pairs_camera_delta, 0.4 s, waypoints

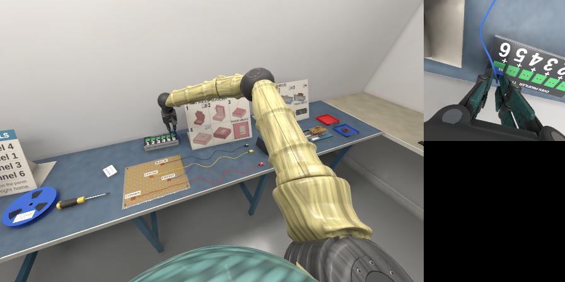R -260 -81 997, -8 56 82, -95 19 -23, 16. Base. Head -25 41. Camera 680, 0 -75 -66

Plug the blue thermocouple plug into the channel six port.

position x=-1 y=+10 z=+11 rotation rx=-0.1 ry=+0.1 rz=-0.1 grip=-9
